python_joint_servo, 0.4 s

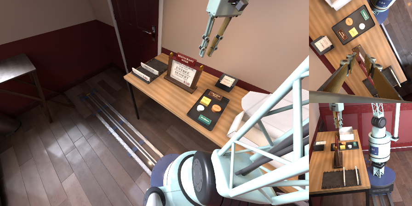R joints 15 8 112 0 60 163, 580 -150 1184, 0 0 -100, -3 100 0, 34. Torso joints 55. Base. Camera 53 201 1475, 59 -7 -81, -12 -99 0
arm.servo_j([0.270, 0.147, 1.948, 0.006, 1.045, 2.837])
arm.gripper.move(0.034)
torso.move(0.055)
base.move(0.000, 0.000, 0.000)

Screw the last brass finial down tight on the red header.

finish()
